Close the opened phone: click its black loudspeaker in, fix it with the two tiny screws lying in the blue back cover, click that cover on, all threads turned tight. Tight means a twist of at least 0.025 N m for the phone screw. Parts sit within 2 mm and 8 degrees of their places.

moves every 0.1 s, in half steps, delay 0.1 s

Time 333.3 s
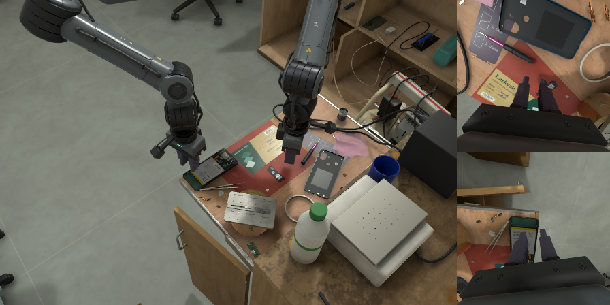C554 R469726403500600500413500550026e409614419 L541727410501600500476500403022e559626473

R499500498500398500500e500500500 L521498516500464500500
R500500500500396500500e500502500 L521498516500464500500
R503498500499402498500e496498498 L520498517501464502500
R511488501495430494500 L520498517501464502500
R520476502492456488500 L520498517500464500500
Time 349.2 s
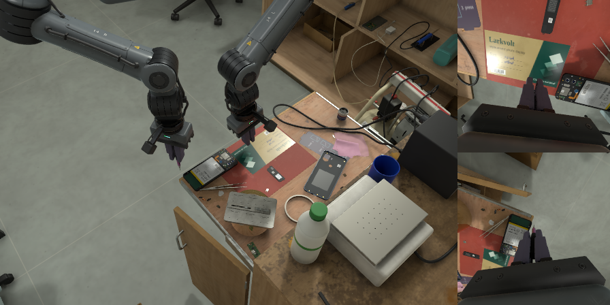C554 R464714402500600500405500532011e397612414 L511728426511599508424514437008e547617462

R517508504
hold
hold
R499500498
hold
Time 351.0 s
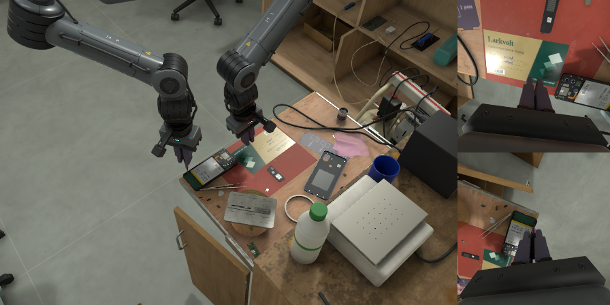C554 R467719402501600500405500532011e402616416 L511728426511599508424514437008e547617462

R498506501501546502500
R498506501501584502500
R498506501500600500500
R498506501500604500500e490528498
R498506501502606499500e493510498
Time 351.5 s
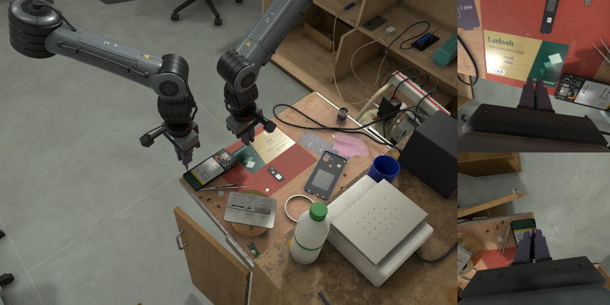C554 R467719403500600500442500581011e400621415 L511728426511599508424514437008e547617462

R498506501502598499500
R500506503500560500500
R501506502500522500500
L501500502
hold
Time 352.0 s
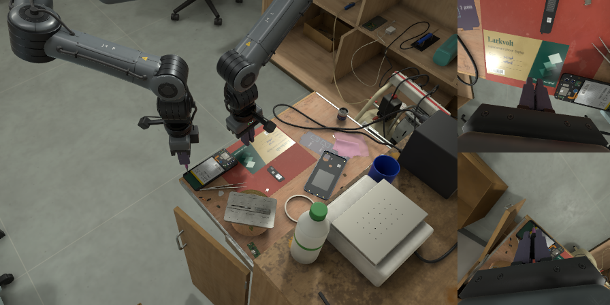C554 R467719403501600500495500600011e399624415 L511728426511599508424514437008e547617462

hold
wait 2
R500506500500460500500e507484502
R500506500500420500500
R500506500500406500500
R500506503499406498500
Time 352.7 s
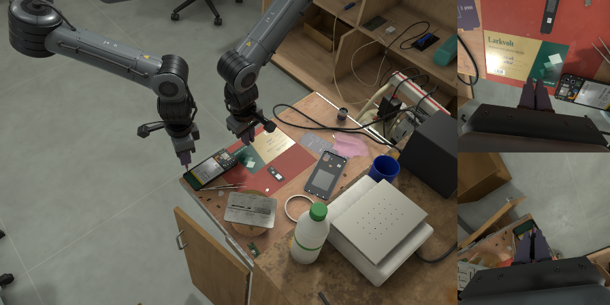C554 R467719402500600501458499591011e400620415 L511728426511599508424514437008e547617462

R500506503497406500500
R498506501498404501500e516470507
R500506500500404500500
R500506500500412500500
R498506501498446501500
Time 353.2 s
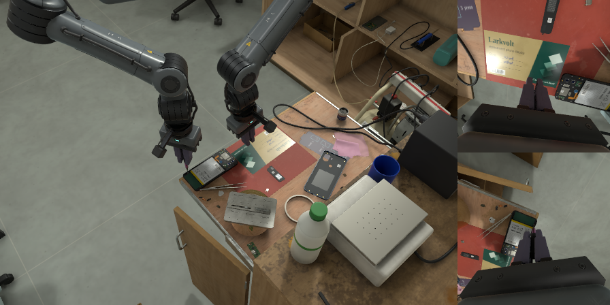C554 R467719402500600501403500523011e403613416 L511728426511599508424514437008e547617462

hold
R498506501500496500500
hold
hold
hold
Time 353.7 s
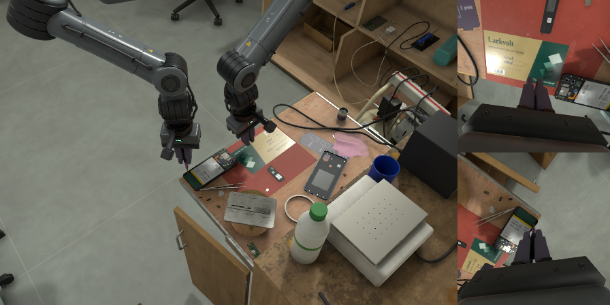C554 R467719402500600501400500507011e404611417 L511728426511599508424514437008e547617462

hold
R498506501498456501500
R498506501497412500500
R498506501500398500500
R498506501500404500500e511488507
R498506501498440501500
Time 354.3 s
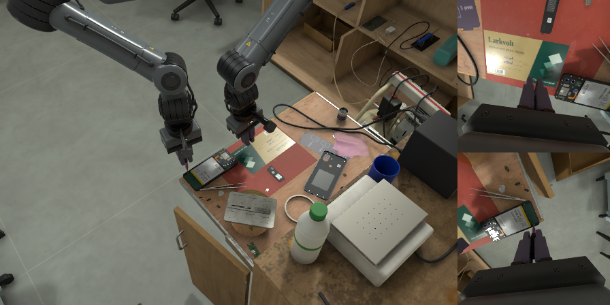C554 R467719402500600501415501448011e406607418 L511728426511599508424514437008e547617462

hold
hold
R498506501500500500500
hold
hold
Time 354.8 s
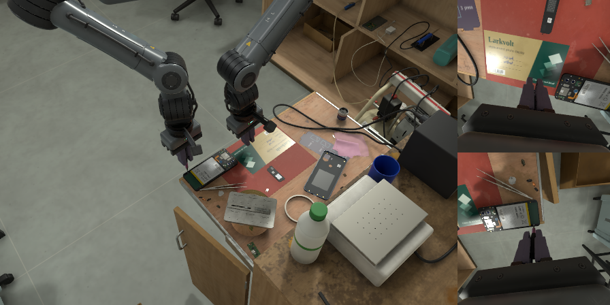C554 R467719402500600500425500434011e407606419 L511728426511599508424514437008e547617462

hold
R498504501
R500500500
R497492500 L496502498
R492486496 L489502493
R467484489 L460504474
R439486481e435494479 L430506455
R414488473e420498476 L413508447
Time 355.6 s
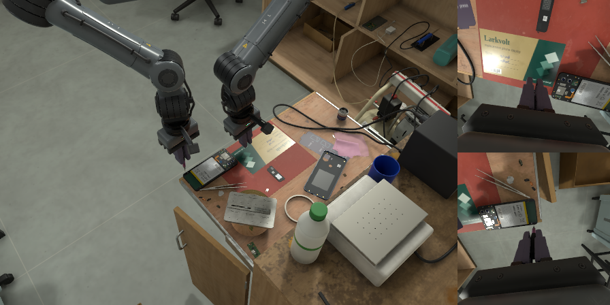C554 R464717402500600500425500434011e404604418 L508729424511599509424514437008e543618459

R404492471e416494482 L413508447
R409492473e409500485 L418508449
R409492473e411500491 L420508449
R406490472e414496497 L419508451
R406490472e413506500 L423508453
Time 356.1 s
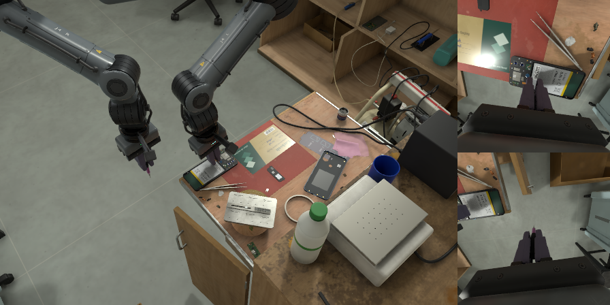C554 R439714394500600500425500434011e379603413 L484731409511599509424514437008e520623448

R407490471 L442512465
R413494474 L463512479
R449496486 L481512487
R486498496 L491512492
L497508497
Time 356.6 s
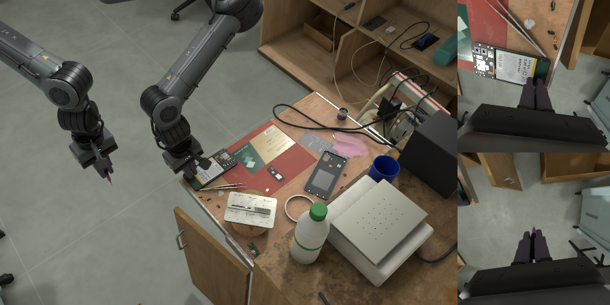C554 R416712388501600500425500434011e359603415 L469734401511599509424514437008e502628444

hold
hold
hold
hold
L498500501
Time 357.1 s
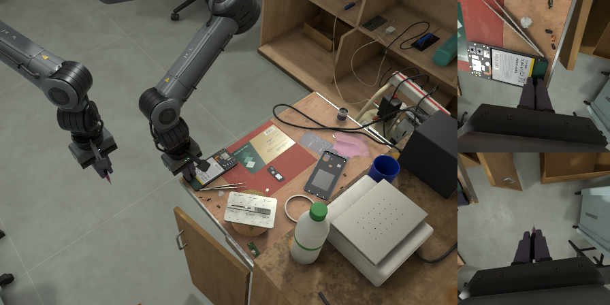C554 R416711388500600500425500434011e359603415 L469735400511599508424514437008e501629444

hold
hold
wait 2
L503500500
hold
hold
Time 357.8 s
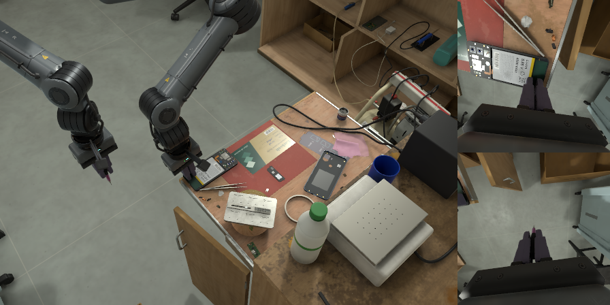C554 R417711388500600500425500434011e359603415 L469735401511599508424514437008e501629444

hold
L500502500
hold
L498504501
hold
L500502500
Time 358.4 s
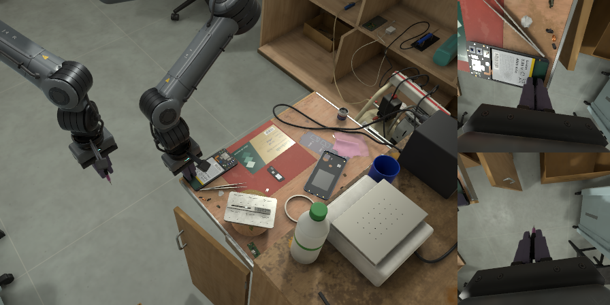C554 R417711388500600500425500434011e359603415 L469735401511599508424514437008e501629444

L500500500500500500503
L500500500500500500503
L500500500500500500503
L500500500500500500503
L500500500500500500495
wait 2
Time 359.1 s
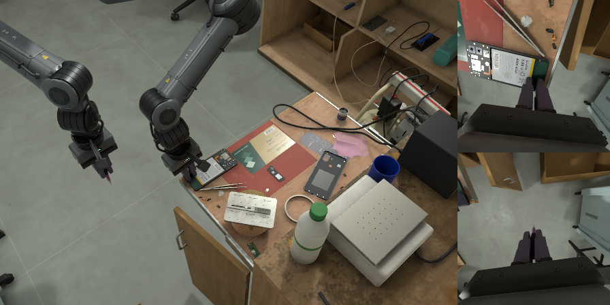C554 R417711388500600500425500434011e359603415 L469735401511599508424514437011e501629444

hold
hold
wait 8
L500498500
L500496500
hold
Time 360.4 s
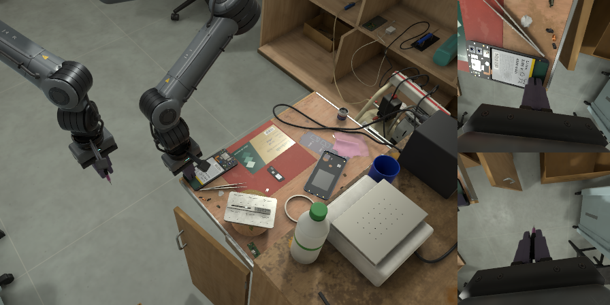C554 R417711388500600500425500434011e359603415 L469735401511599508424514437002e501629444

L500498500
L500498500
hold
hold
L500498500
L500494500
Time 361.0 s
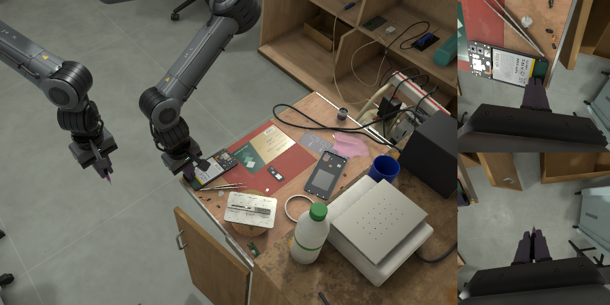C554 R417711388500600500425500434011e359603415 L469735401511599508424514437001e502629444

L500492500
L500492500
L500494500
L500494500
hold
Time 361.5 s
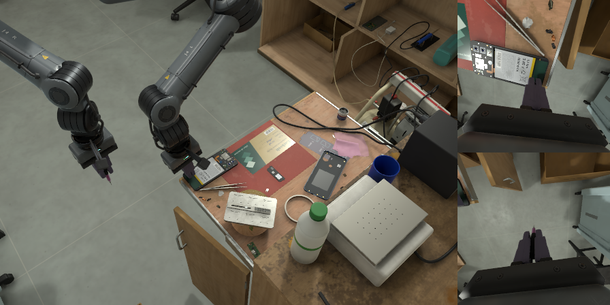C554 R417711388500600500425500434011e359603415 L469733401511599508424514437001e502628444

hold
hold
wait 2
L526494515500500500507
R504500502500502500500 L550488531
R525502508500512500500 L571488540
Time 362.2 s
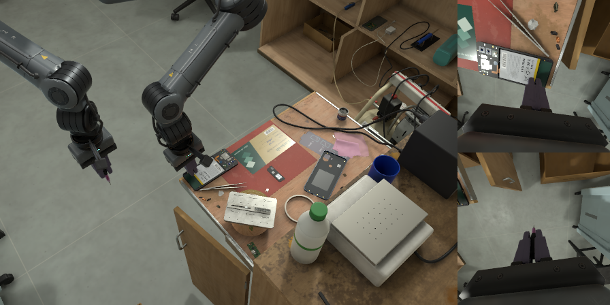C554 R416711388500600500425500434011e359603415 L472732403511599508424514437001e505627445

R543504513500524500500 L577492547
R553504516500532500500 L580494551
R554502517500534500500 L578494549
R554502517500532500500 L580494548e577478535
R555504516500532500500 L580494548
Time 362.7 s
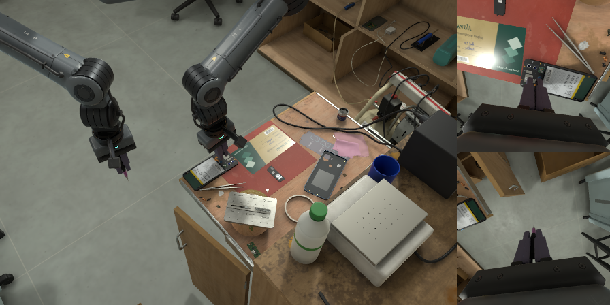C554 R429712392500600500410500456011e367606413 L494729416511599508424514437007e530622451

R554504517500532500500 L578494549
R554504517500534500500 L573496546
R555504519500534500500 L543498529
R554502517500532500500
R553502516500532500500 L499500498
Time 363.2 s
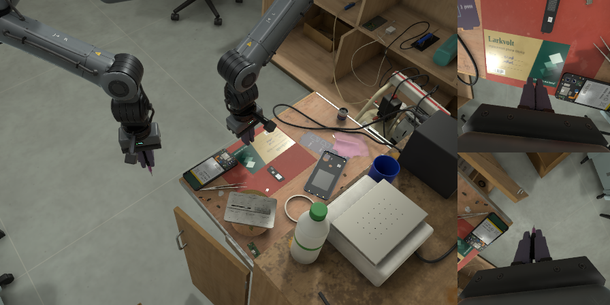C554 R445713396500600500401500486011e379611412 L511728426511599508424514437007e547618462

R551504514500532500500
R555504516500532500500
R557504517500534500500e552510509
R554504517500534500500
R550504515500530500500
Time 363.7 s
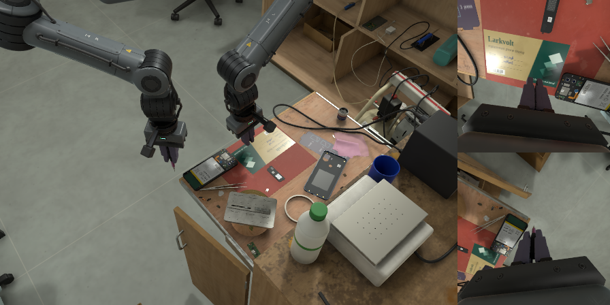C554 R460714401500600500402500518011e392615413 L511728426511599508424514437007e547618462

R537508513500522500500
R522514507500512500500
hold
R500504500500502500500
hold
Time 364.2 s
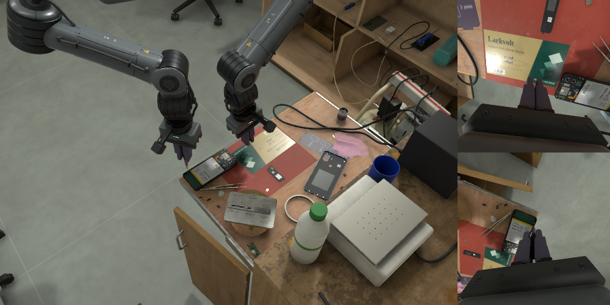C554 R467717403500600500405500532011e400618415 L511728426511599508424514437007e547618462

hold
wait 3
R502504499
R502508499
R500508500
R500506500
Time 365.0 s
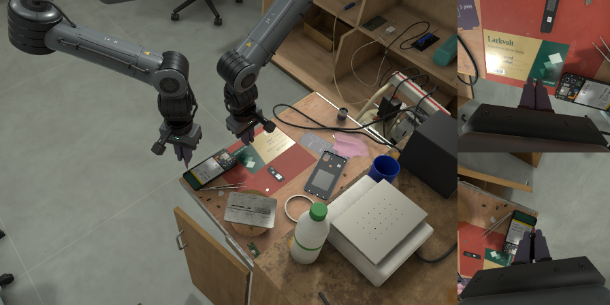C554 R467718403500600501406500533011e401619415 L511728426511599508424514437007e547618462

hold
hold
R500500500
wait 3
R498500501499500498500
hold
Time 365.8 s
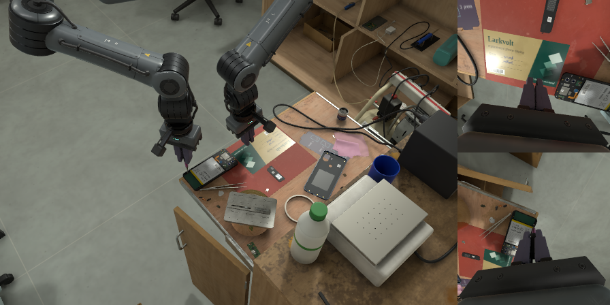C554 R467718403500600500406500533011e401620415 L511728426511599508424514437007e547618462

hold
hold
R503500500501500502500
R503500500500500503500
hold
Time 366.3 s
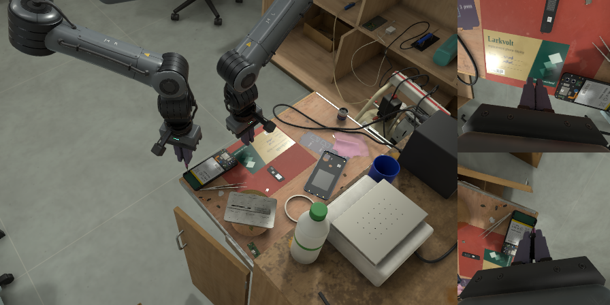C554 R467718403500600500406500533011e400620415 L511728426511599508424514437007e547618462

hold
hold
R499500498502500499500
R499500498
R499500498502500499500
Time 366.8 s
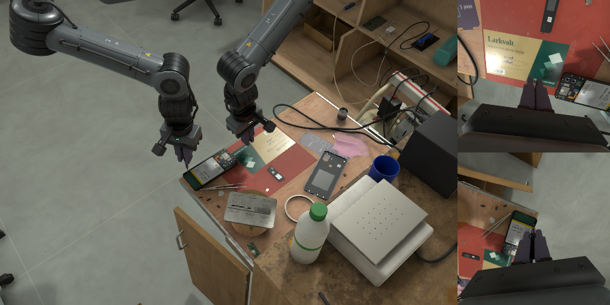C554 R467718403500600500406500533011e401620415 L511728426511599508424514437007e547618462

hold
hold
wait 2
R500500503497500500500
hold
hold
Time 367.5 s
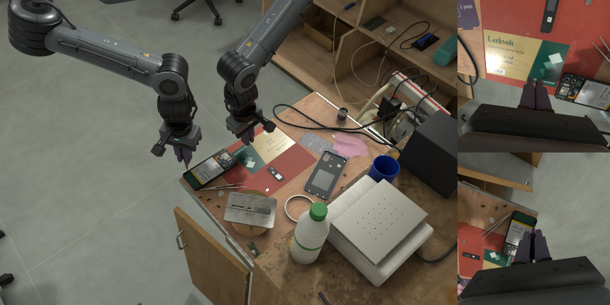C554 R467719403500600500406500533011e400620415 L511728426511599508424514437007e547618462

hold
R502500499501500502500
R502500499503500503500
R502500499
hold
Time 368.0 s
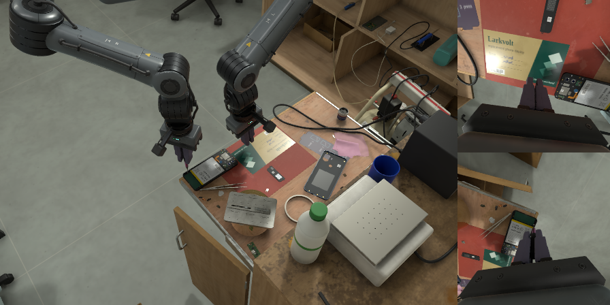C554 R467718403499600501406499533011e401620415 L511728426511599508424514437007e547618462

hold
R497500500499500498500
R497500500500500497500
R498500501500500497500
hold
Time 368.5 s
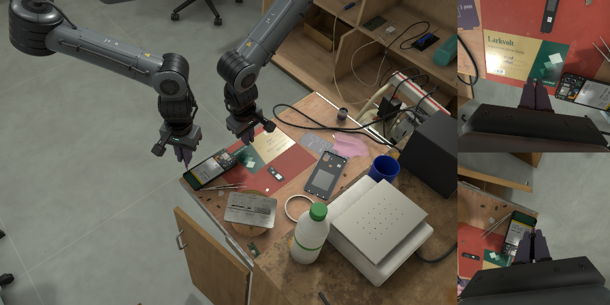C554 R467719403500600501406500533011e400620415 L511728426511599508424514437007e547618462

hold
hold
R502500499498500501500
R502500499498500504500
R501498502
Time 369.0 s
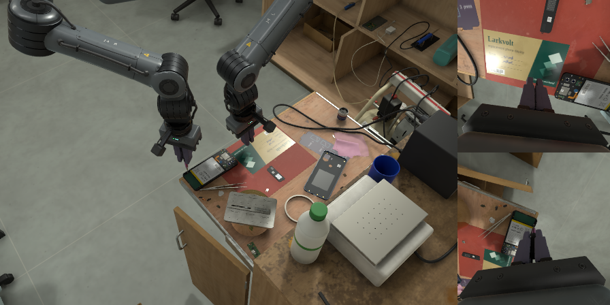C554 R467719403500600500406500533011e400620415 L511728426511599508424514437007e547618462

hold
hold
R499500498
hold
R499500498502500499500
